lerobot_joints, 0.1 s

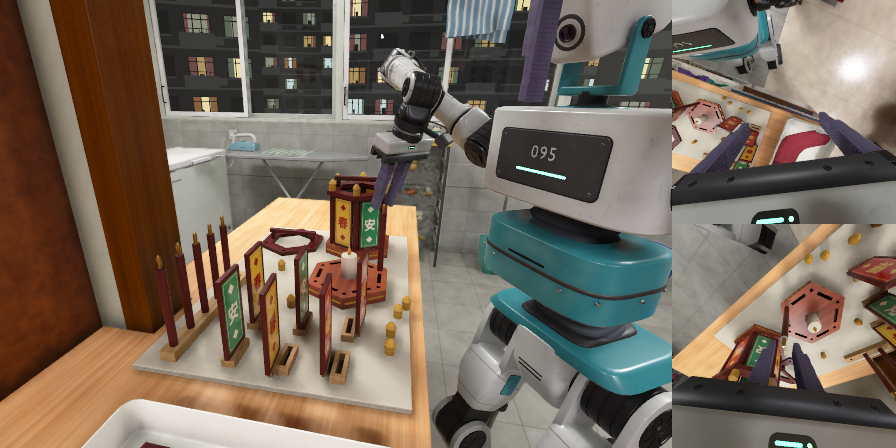R joints 143 47 -119 136 -67 94 -30, 307 -263 220, 10 -33 -94, 96 29 0, 31. L joints 160 36 -116 90 -35 110 -129, 330 200 455, 0 0 -100, 0 100 0, 128. Torso joints 365. Base. Camera 645 440 442, -28 -90 -34, -95 30 1
{"right_j1.pos": 143.3, "right_j2.pos": 47.5, "right_j3.pos": -119.0, "right_j4.pos": 136.3, "right_j5.pos": -66.9, "right_j6.pos": 94.1, "right_j7.pos": -30.4, "right_grip.pos": 24, "left_j1.pos": 160.3, "left_j2.pos": 35.6, "left_j3.pos": -116.2, "left_j4.pos": 89.7, "left_j5.pos": -35.4, "left_j6.pos": 110.2, "left_j7.pos": -129.2, "left_grip.pos": 100, "t1.pos": 365.3, "forward.pos": 0.0, "left.pos": 0.0, "turn_left.pos": 0.0}

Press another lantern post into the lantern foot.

{"right_j1.pos": 145.1, "right_j2.pos": 45.9, "right_j3.pos": -117.9, "right_j4.pos": 131.0, "right_j5.pos": -64.9, "right_j6.pos": 96.5, "right_j7.pos": -35.8, "right_grip.pos": 31, "left_j1.pos": 160.3, "left_j2.pos": 35.6, "left_j3.pos": -116.3, "left_j4.pos": 89.7, "left_j5.pos": -35.5, "left_j6.pos": 110.2, "left_j7.pos": -129.2, "left_grip.pos": 100, "t1.pos": 365.5, "forward.pos": -0.2, "left.pos": 0.0, "turn_left.pos": 0.0}
